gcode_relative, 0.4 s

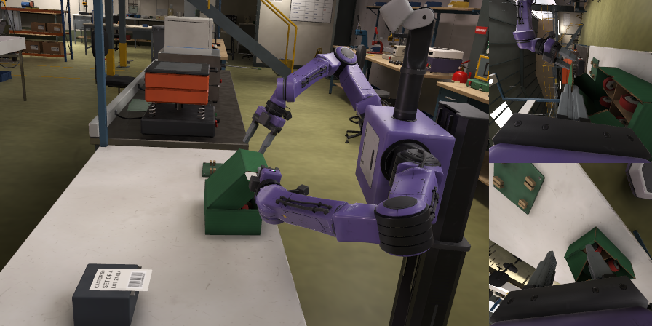R 473 -165 189, 42 9 -90, -82 46 -33, 58. L 432 91 187, 19 -98 0, 14 2 -99, 2. Base. Camera 399 1256 626, 7 -94 -33, -99 -10 7

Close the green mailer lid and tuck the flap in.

T1 G91 G1 X-10.5 Y70.3 Z16.2 A-9.2 B0.9 C20.3 S57.8
T2 G91 G1 X3.1 Y0.2 Z-26.7 A5.3 B-25.3 C-1.3 S0.3
